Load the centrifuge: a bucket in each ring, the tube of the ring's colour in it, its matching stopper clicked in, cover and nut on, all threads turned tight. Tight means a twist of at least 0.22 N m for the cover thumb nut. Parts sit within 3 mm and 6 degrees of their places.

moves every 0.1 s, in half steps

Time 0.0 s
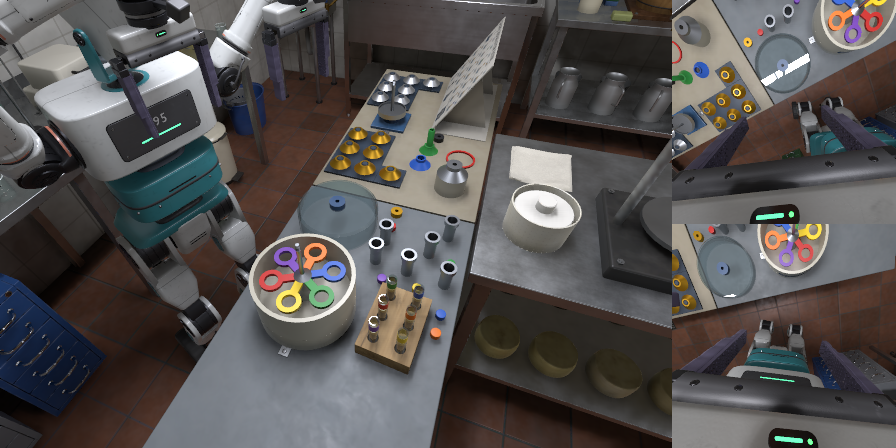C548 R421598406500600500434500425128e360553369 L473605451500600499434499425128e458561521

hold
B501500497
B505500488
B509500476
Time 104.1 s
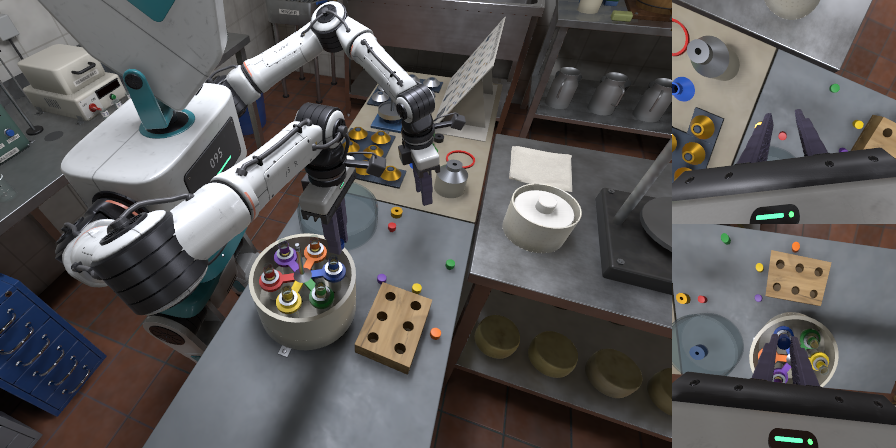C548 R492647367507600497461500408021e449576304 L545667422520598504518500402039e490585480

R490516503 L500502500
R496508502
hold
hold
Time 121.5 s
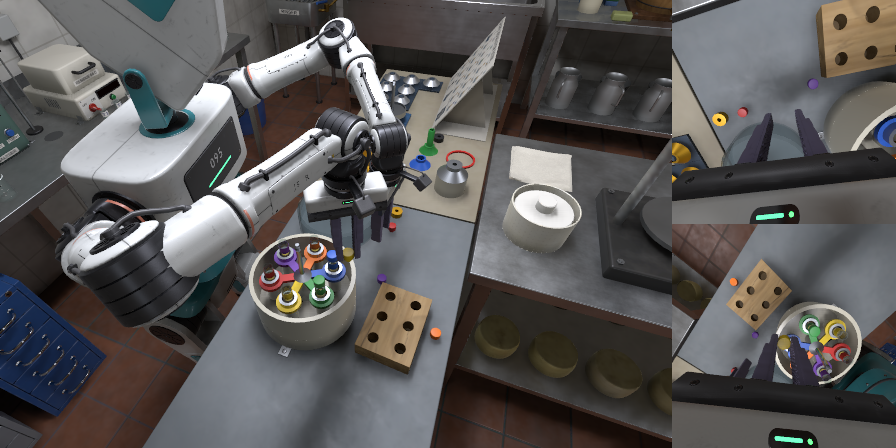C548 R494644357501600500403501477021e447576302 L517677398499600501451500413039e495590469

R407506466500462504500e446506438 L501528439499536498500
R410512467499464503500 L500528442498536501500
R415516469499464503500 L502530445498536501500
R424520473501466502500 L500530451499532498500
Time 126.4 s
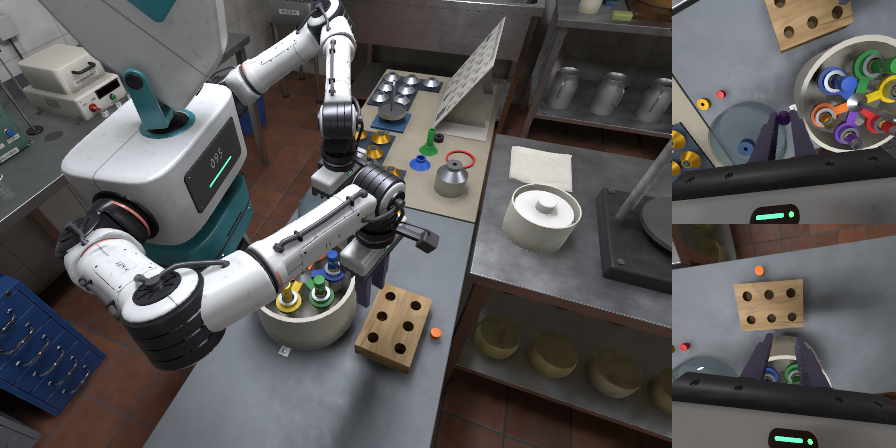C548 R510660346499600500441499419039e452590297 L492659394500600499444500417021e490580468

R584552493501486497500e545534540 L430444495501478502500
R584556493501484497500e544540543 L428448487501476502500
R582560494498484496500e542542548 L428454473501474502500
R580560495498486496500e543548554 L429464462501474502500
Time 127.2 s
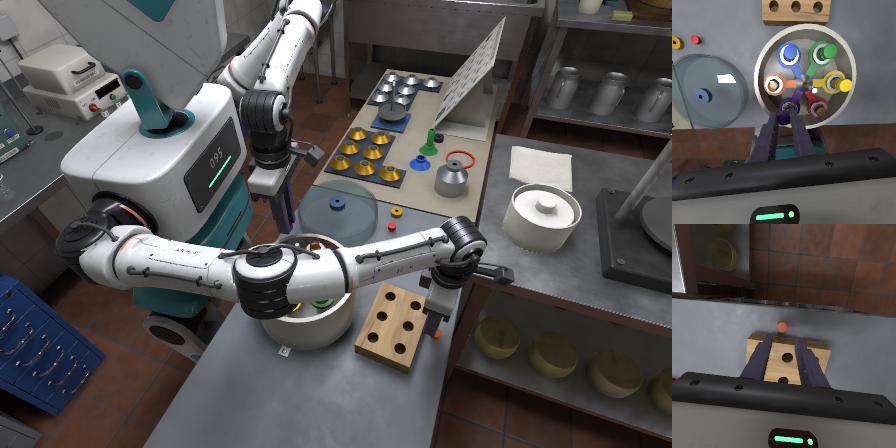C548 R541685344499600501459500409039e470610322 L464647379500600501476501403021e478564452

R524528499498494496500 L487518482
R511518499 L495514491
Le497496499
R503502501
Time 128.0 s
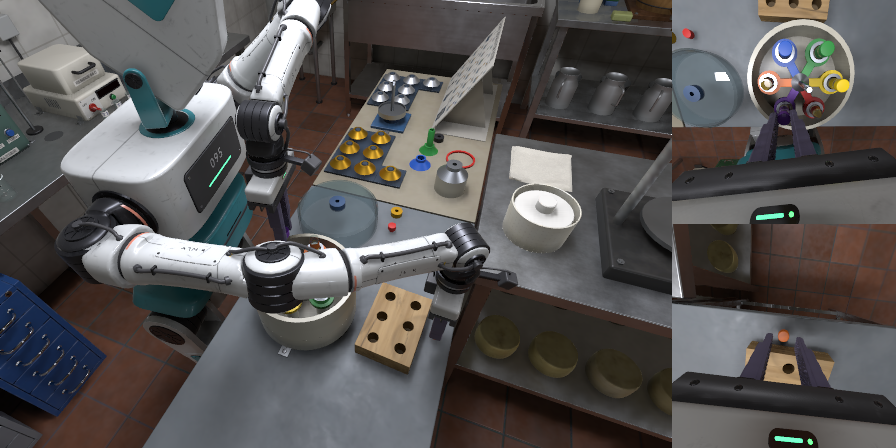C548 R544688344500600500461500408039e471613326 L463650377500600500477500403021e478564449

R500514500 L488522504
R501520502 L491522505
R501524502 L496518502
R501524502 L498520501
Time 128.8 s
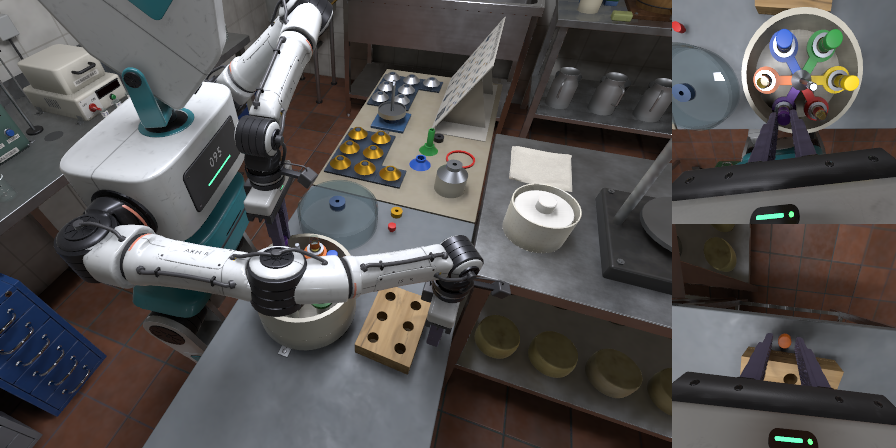C548 R544697345500600500461500408039e471618327 L461657378500600500478500403022e479566447

R501508497 L499528503
R503504496 L499514503
R502502499 L499502503501500502500
L499500503
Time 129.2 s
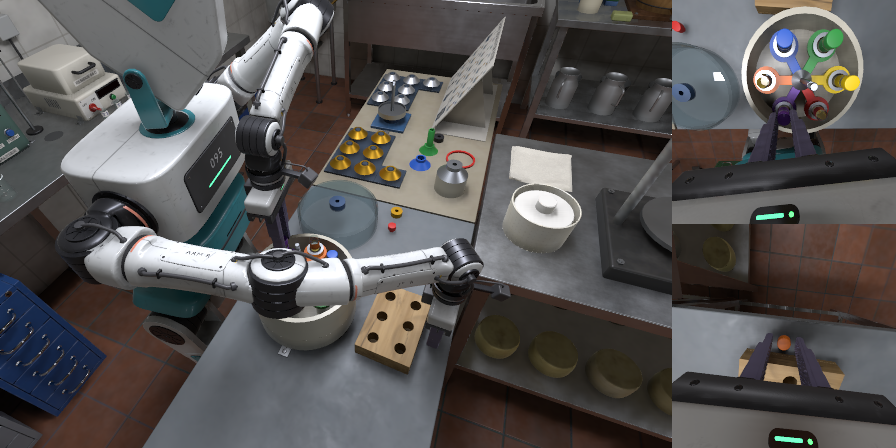C548 R544698344500600500461500408039e471619327 L461657378500600500478500403021e479566447

hold
hold
L500500500
R500500500500500500471 L500500500500500500512
hold
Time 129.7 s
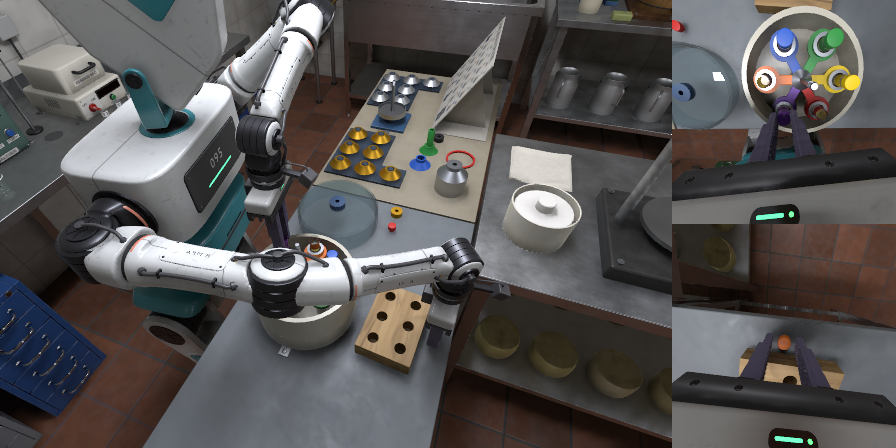C548 R544697344500600500461500408039e471619327 L461657378500600500478500403021e479566448

hold
hold
hold
hold
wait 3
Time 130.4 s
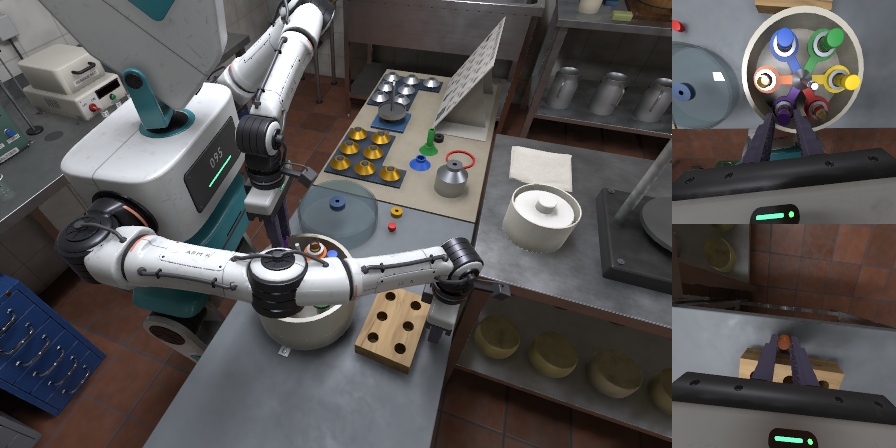C548 R544697344500600500461500408021e471619327 L461657378500600500478500403033e479566448

R500482500 L502486499e492492502
R500462500 L505472502500500500506
R498436501 L521468514501496502500
R496418502 L539472528502492504500
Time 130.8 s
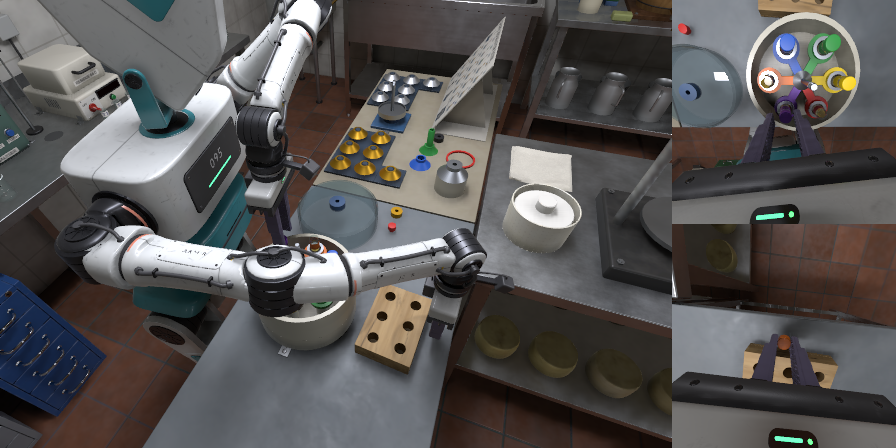C548 R544689344501600500461500408021e471614325 L463652379499600500479500402033e479565450

R494406505e496444497 L555486537500490504500
R489400505 L565500544500490504500
R486398507 L566508547502490504500
R480402510 L566514547502490504500
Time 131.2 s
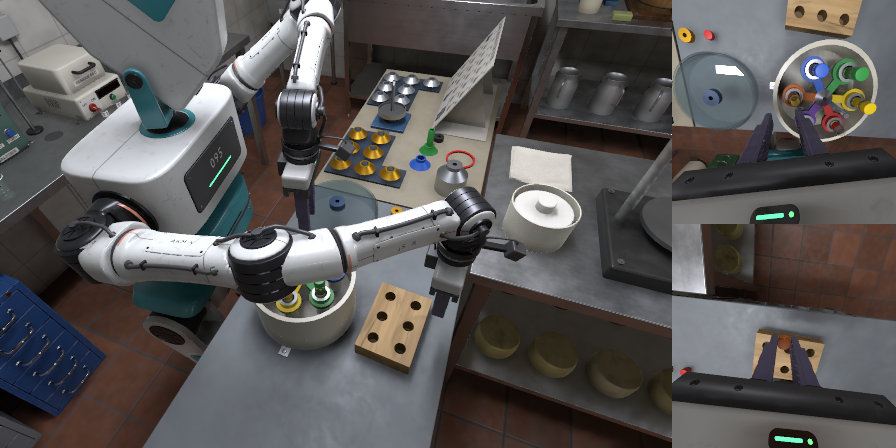C548 R542667345501600500461500408021e469602324 L477651389495600500486500401039e483568462

R474404515 L567516544502490504500e511518544
R467406519 L567520544501490502500
R456412524 L565522544501492502500
R447420529e476448483 L564524542501492502500
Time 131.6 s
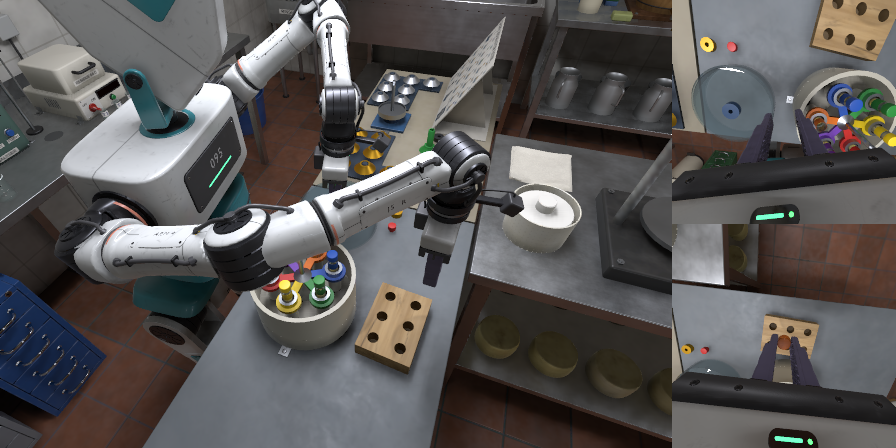C548 R534646350501600500461500408021e465591321 L492655399493600500494500400039e486574472

R437434534e471448479 L562528543501490502500
R425448542 L562528543501490502500
R418468546 L562532543502492504500
R414486548 L561536541502492504500
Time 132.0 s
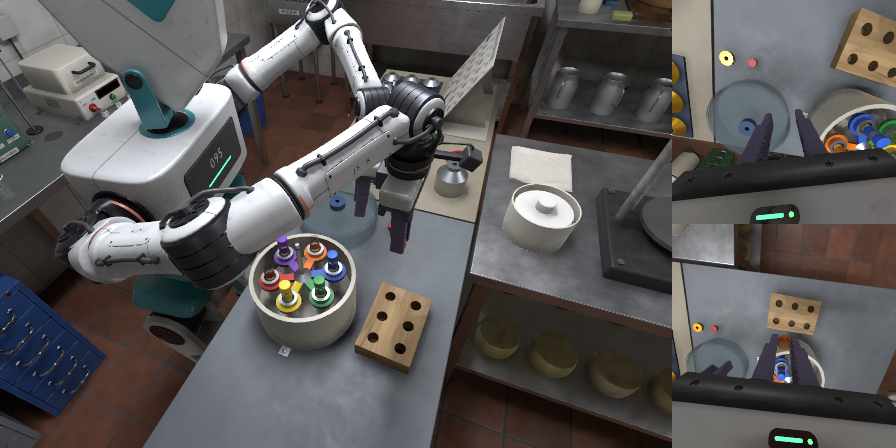C548 R518634358501600499461500408021e458582315 L506662408490599500501500400039e488580478

R412502551e477482476 L560540539499492503500e509526518
R412516551e481484480 L557542538499492503500
R413526550e485490483 L552548536501492502500
R416536547 L551552535501492502500
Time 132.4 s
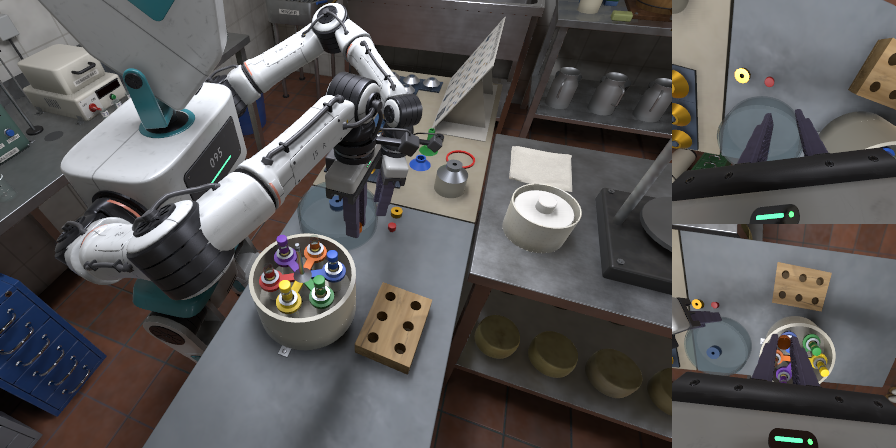C548 R499637369501600499461500408021e454578310 L518671417487599499507500400039e491587481

R421542544 L545558531500492500500
R429544542 L537558524500494500500
R443542533 L523552515500496500500
R460536523 L513544507500496500500
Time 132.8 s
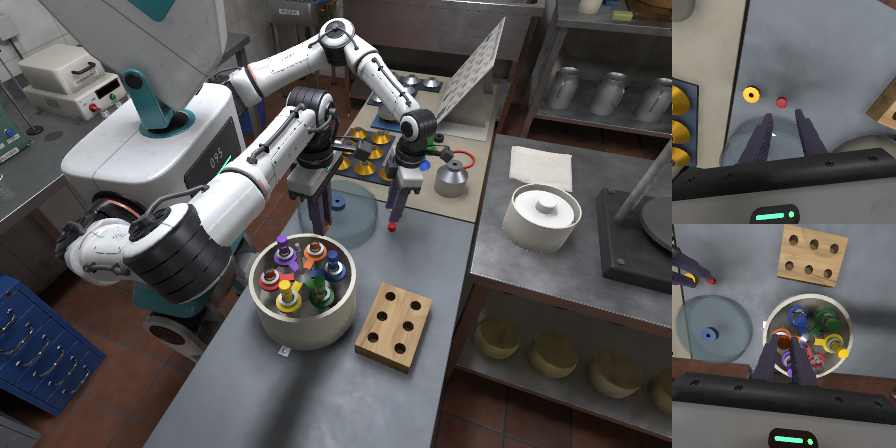C548 R483646378501600500461500408021e453578309 L526684422486599499512500401039e494595482

R478524513 L506528504
R490514507 L501514502
R496508502 L500506500
hold
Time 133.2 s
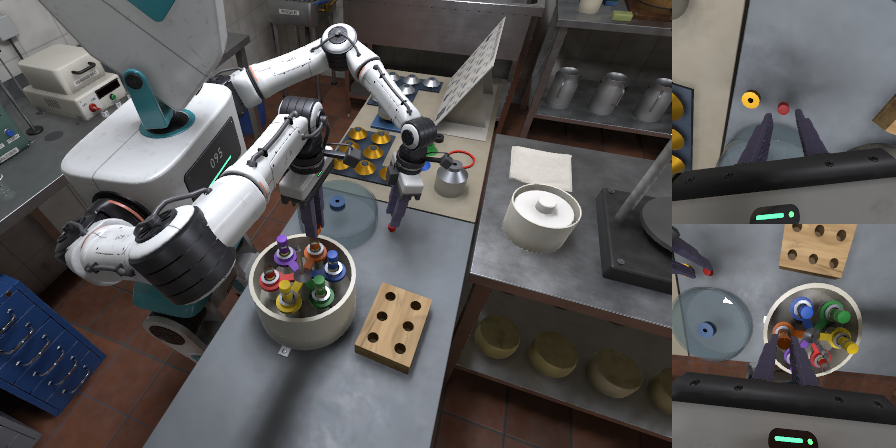C548 R480650380500600500461500408021e454579309 L527688423486599498513500401039e494597482

R500500500
hold
R498500501
R496508504e500496504 L500506500
R492518506e501498506 L500512500
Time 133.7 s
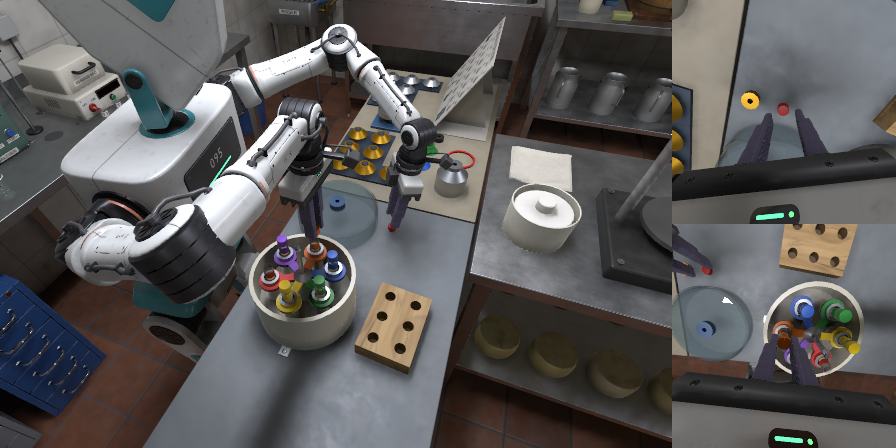C548 R479651381500600500461500408021e454579310 L527689423486599498513500401039e494598482

R492520506 L501518502e503506496
R495518503 L501522502e504506494
R498520501 L500524500e504506494
R499524498 L500524500
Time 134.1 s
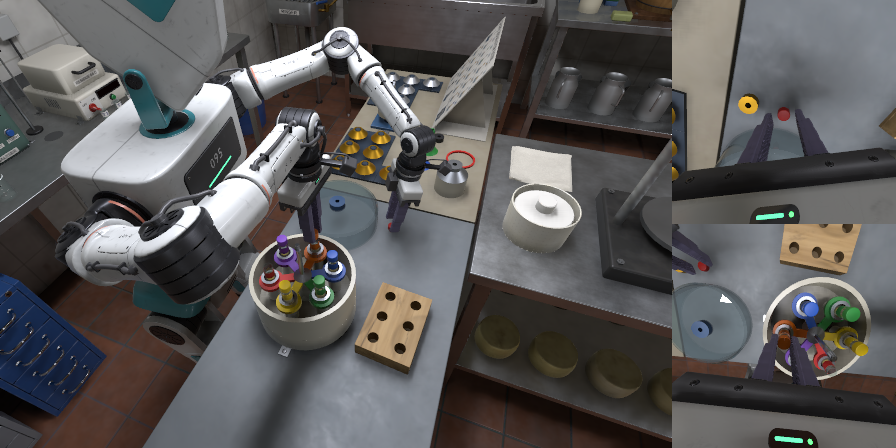C548 R478656381500600500461500408021e455580310 L527694423486599498513500401039e495599481

R501528497 L500520500
R500528500 L500514500
R499530498 L502510499
R499528498 L502508499
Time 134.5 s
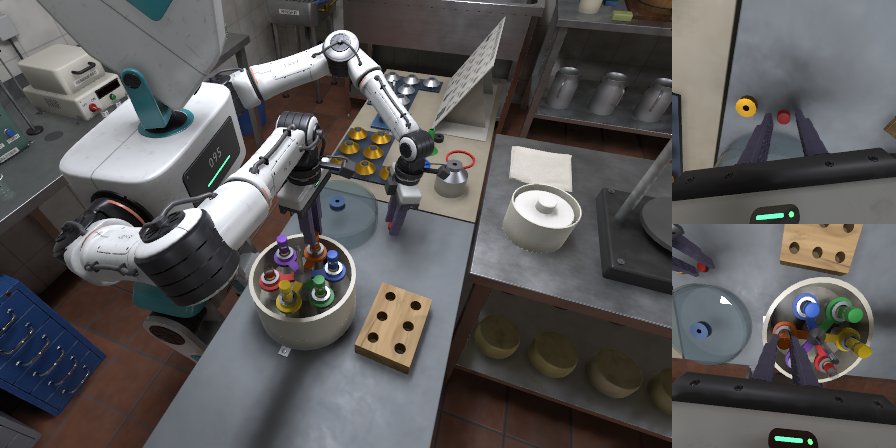C548 R478657381501600500461501408021e455581310 L527697423486599498513500401039e496601480

R499516498
R499504498 L503502501
R499500498
hold
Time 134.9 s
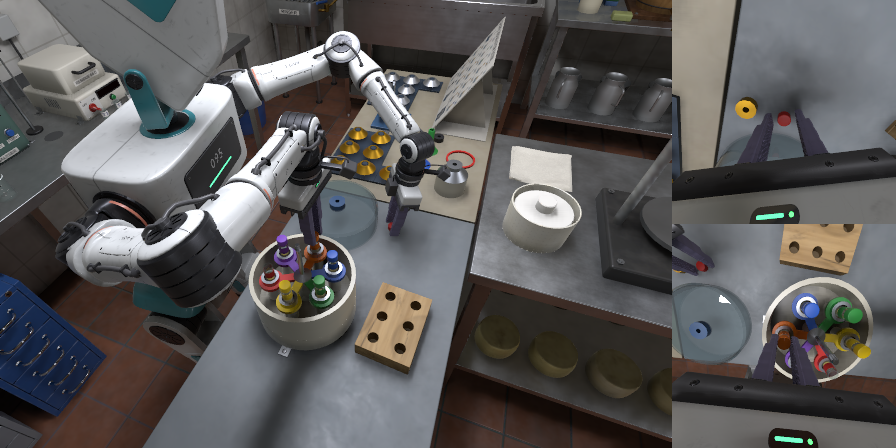C548 R478657381500600500461500408021e455581310 L527697423486599498513500401039e496601480

hold
hold
R500500500500500500512 L500500500500500500471
hold
hold
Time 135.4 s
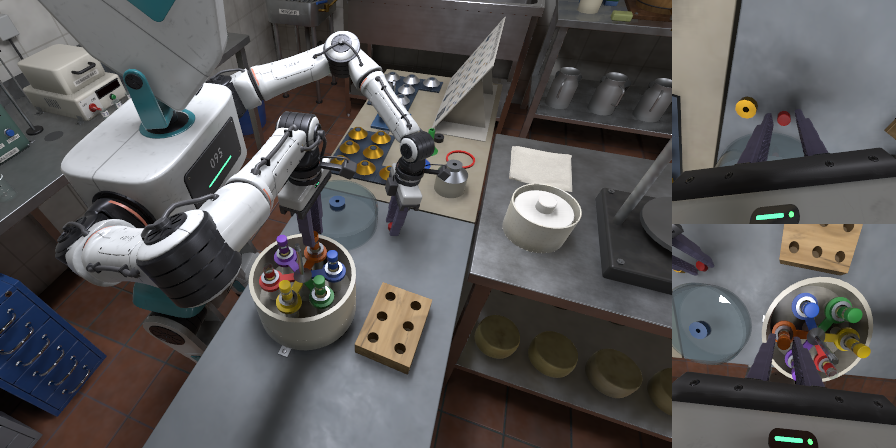C548 R478657381501600500461500408033e455581309 L527697423486599498513500401039e496601480

hold
hold
hold
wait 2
R500486500 L500482500
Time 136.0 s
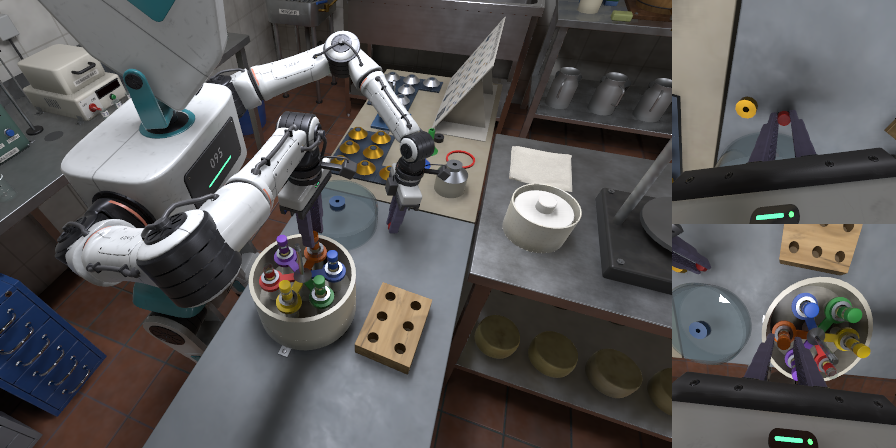C548 R478657381500600500461500408033e455581310 L527697423486599498513500401021e496601480

R502472499501500502527 L497460499
R512460489501502502500 L492436497
R528458479500506504500 L487420496
R540466464501508506500 L475410490e482452509
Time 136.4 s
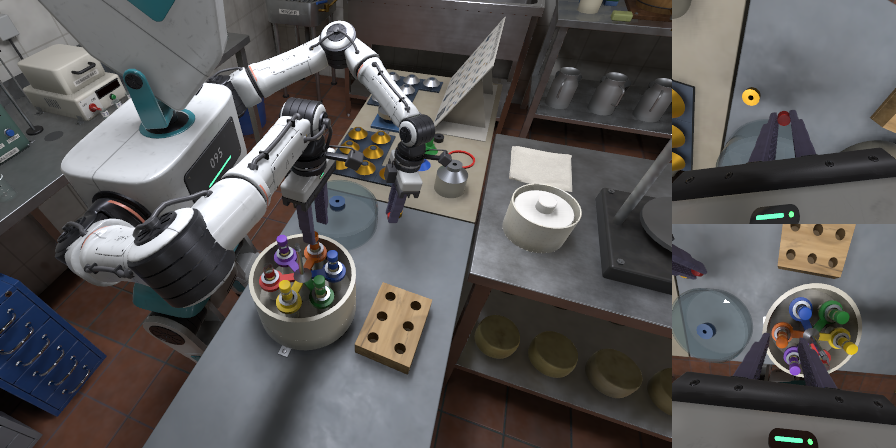C548 R481649379498600501459500409060e454580309 L526684422486599498513500401021e493595483

R550480452504510507500 L462408488e479448506
R550492443504510507500 L450414481e479452506
R545498439504510507500 L442422473e479456504
R540504437504512507500 L435430468e480458496
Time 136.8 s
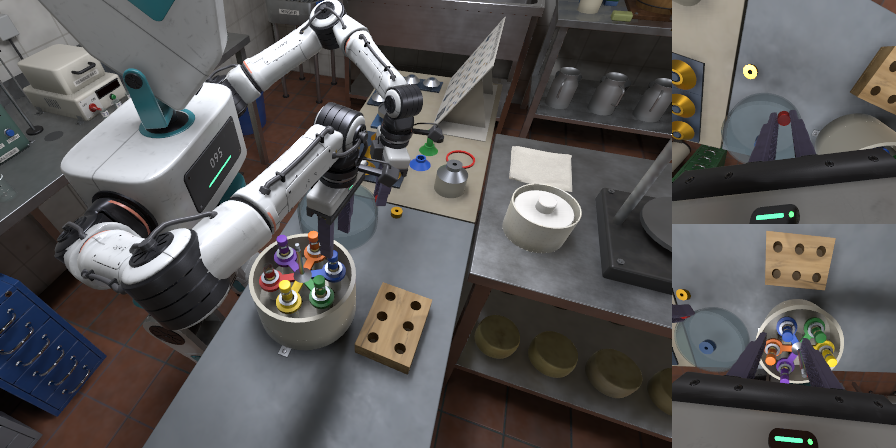C548 R491646368493600504454500411060e453583303 L517667419487599498513500401021e488584484

R534510434504512507500 L427438463e482462491
R526512431504512507500 L424444456e483464484
R518516428504512507500 L424452451e486466476
R506520428505512506500 L424460447e488468468
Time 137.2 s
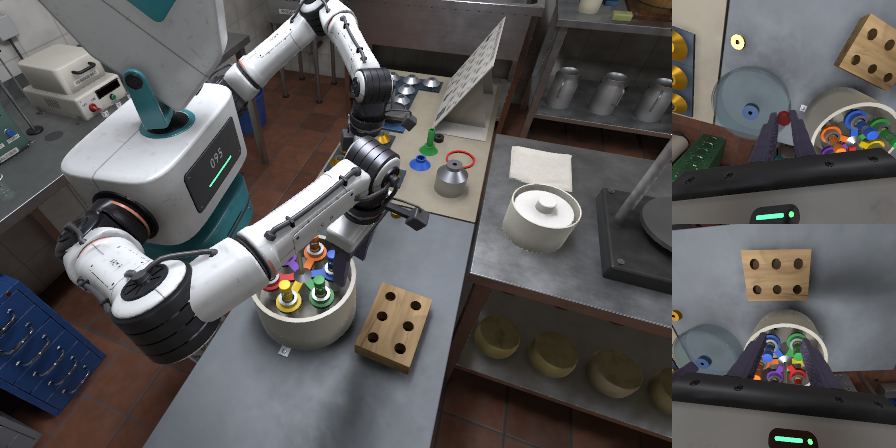C548 R498649351487599509444500417060e450588296 L499652409486599499513500401021e484575481

R497522428506512508500 L423464440e489468461
R487524430505512509500 L423470436e489470452
R477526433504512507500 L426476432e490472445
R468528438505510506500 L430482428e488476437
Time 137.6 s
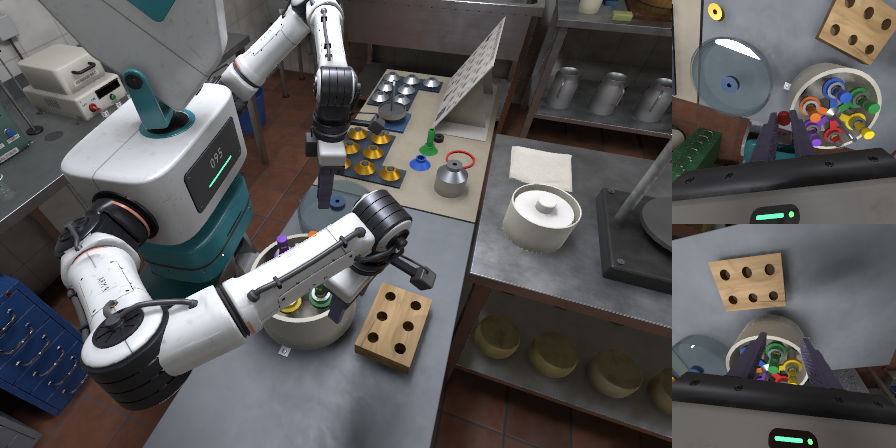C548 R495654336482597515437500423060e443593287 L481645395486599499513501401021e482568470

R462528438505510506500 L433486424e487478430
R458530443505510506500 L435492421e487484426
R453530447505510506500 L439496419e485490420
R450528454504510507500 L443506419e482496420
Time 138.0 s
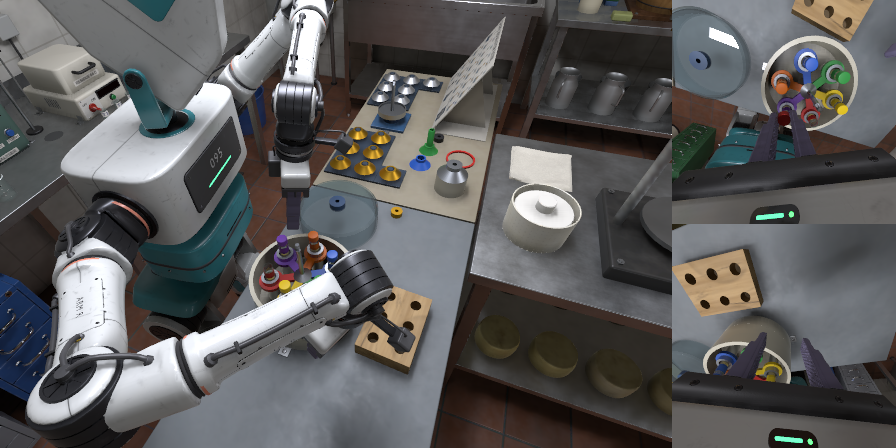C548 R486661323479596521431501428060e432599277 L467643377486599499513501401021e478564452

R451526460503510505500 L451512421e484502423
R460524469504508504500 L467520438e489508438
R469520478504506504500 L478526457
R481514489 L490522476
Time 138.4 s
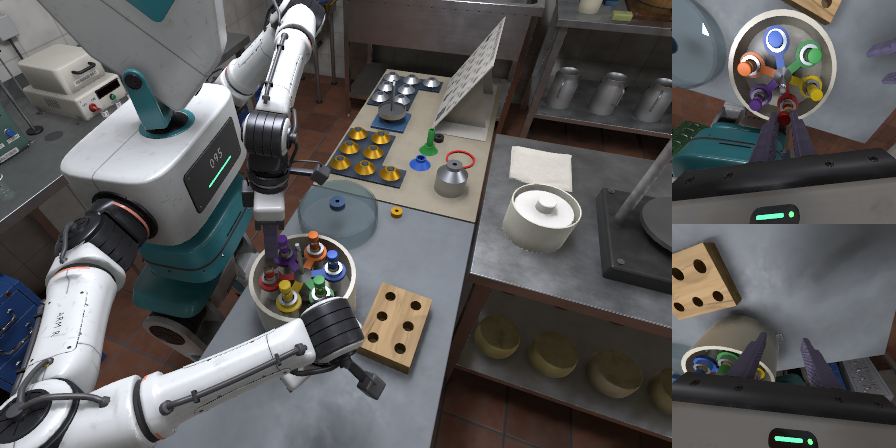C548 R477666316477594526426501432060e422603271 L458647363486599499513501401021e475566438

R491508496 L497514490
R496504497 L499508498
hold
L501500502
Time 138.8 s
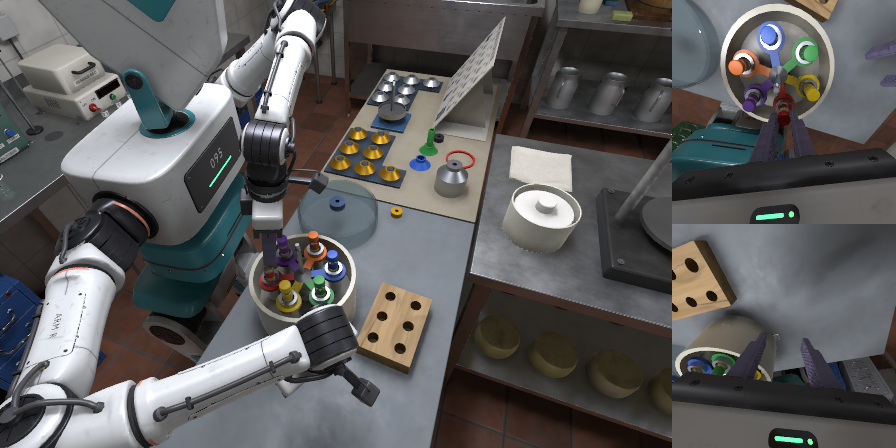C548 R475667315477594525426500433060e421604271 L458649362485599498513500401021e476566436

hold
hold
hold
L491510500
L484522499
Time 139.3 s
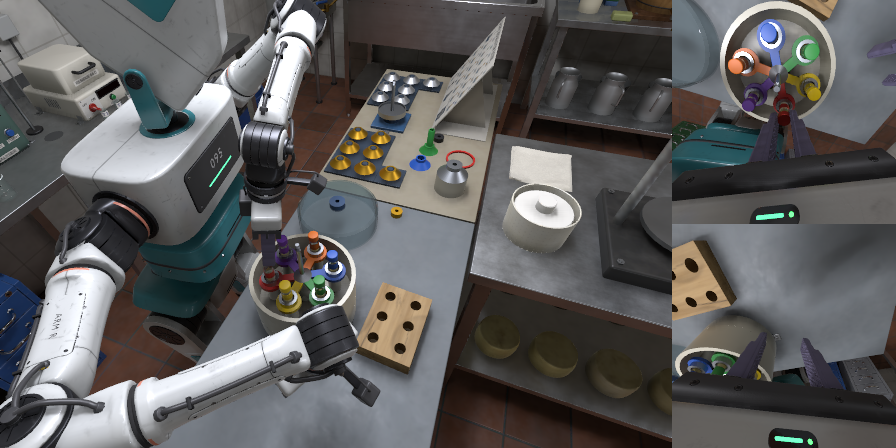C548 R475667315477594525426500433060e421604271 L457651362486599498513500401021e476566436

L487524500
L493520499
L497520499
L499522498
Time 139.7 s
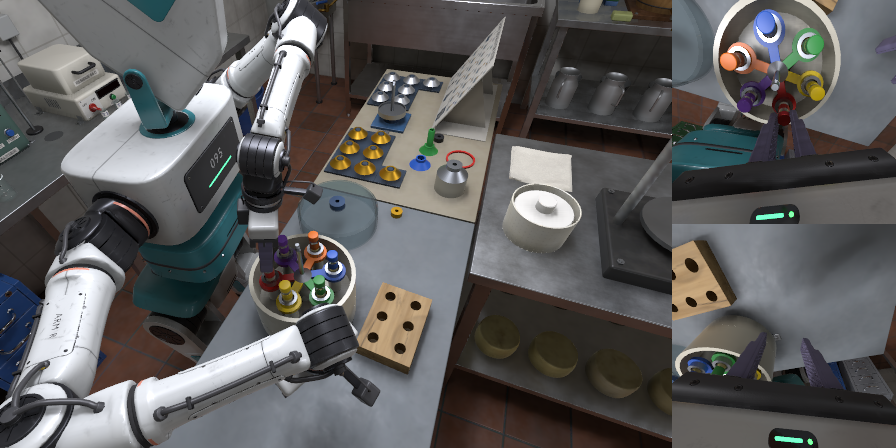C548 R475667315477594525426500432060e421604271 L455656362485599498513500401021e476568435

L500526500
L500528500e501504493
L499530503
hold
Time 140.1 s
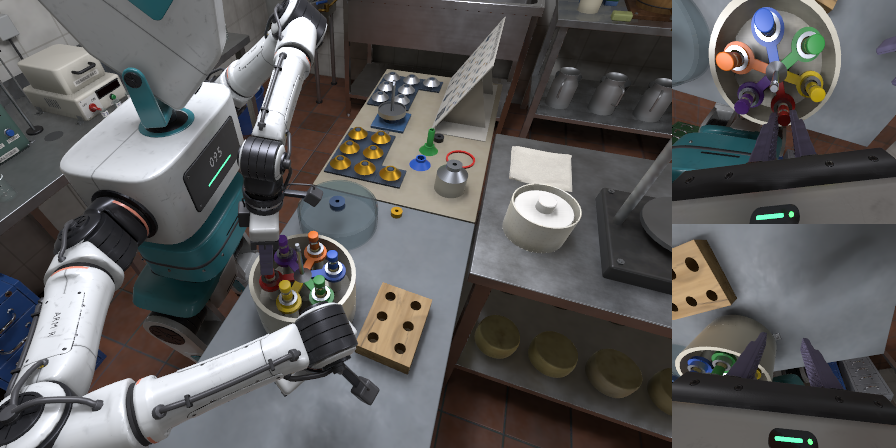C548 R475667315477594525426500432060e421604271 L455657362485599497513499401021e477568434

L502514504
L500502504
L499500503
hold
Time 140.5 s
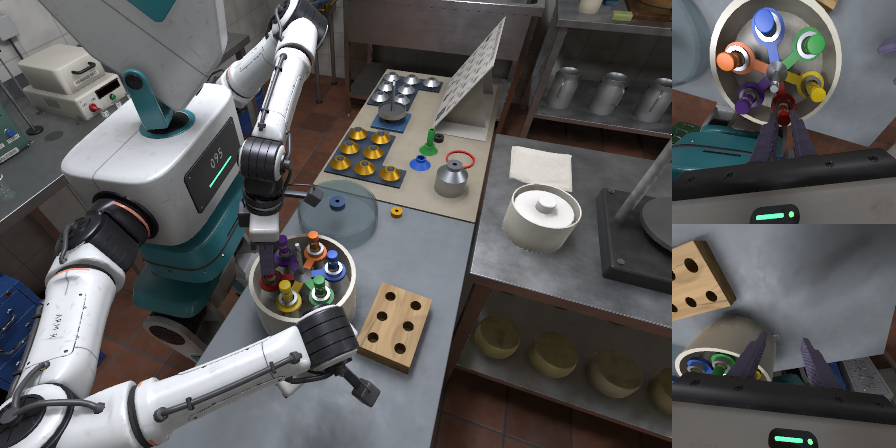C548 R475667315477594525426500432060e421604271 L455657362485599498513500401021e476568435

L501500502
L501500502
L501500502500500500512
hold
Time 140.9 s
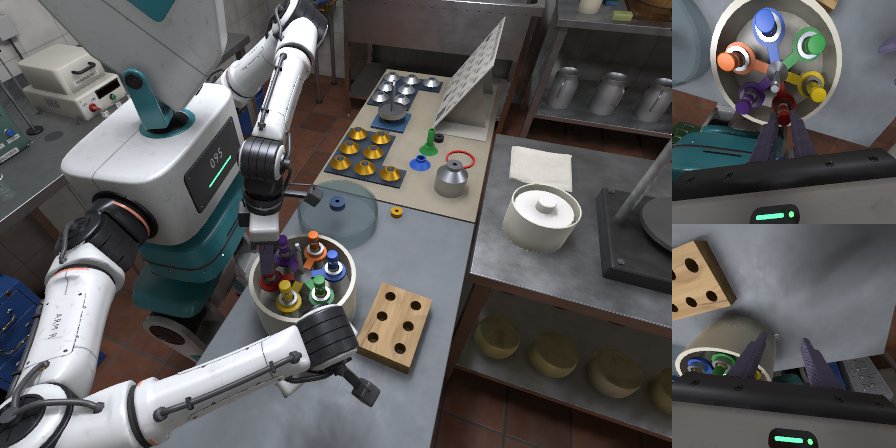C548 R475667315477594525426500433060e421604271 L455657362485599498513500401021e476568435

L500500500
hold
hold
hold
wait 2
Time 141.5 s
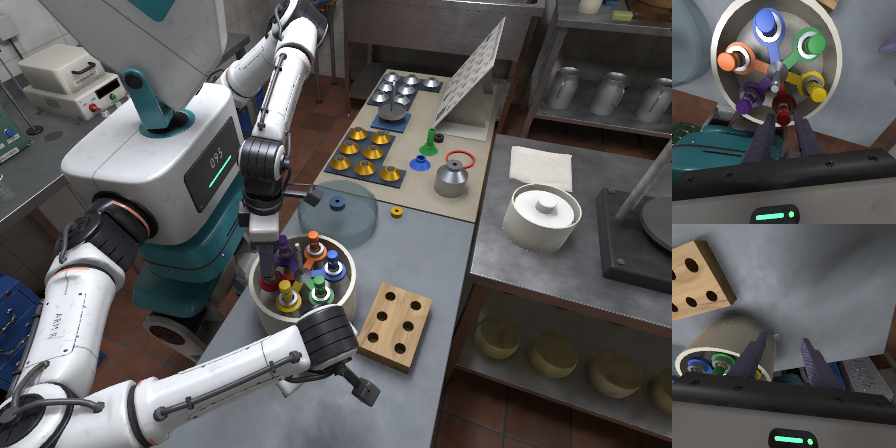C548 R475667315477594525426500432060e421604271 L455657362486599498513500401033e476568434

R503484505 L500482500
R507464514500502500500 L503464505500500500516
R515448535500508500500 L516456528499496498500
R525442554500512500500e530466520 L531456552501492497500e498474559
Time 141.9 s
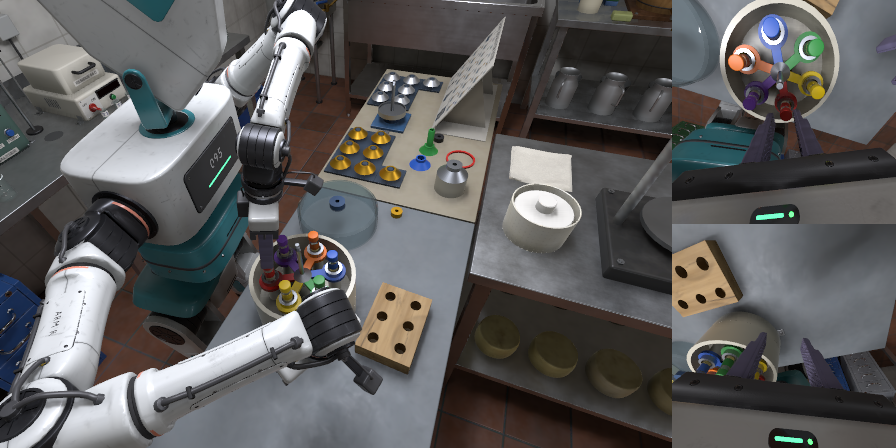C548 R477660319478594526424500435060e423601272 L457650364486599498514500401034e476566439

R532450576500514500500e541462528 L541468573501490497500e502478575
R534460590500514500500 L549484583501488497500e507488586
R533468596500514500500 L553494587501488497500e507496589
R530474599500514500500 L552500590503490496500e504500588
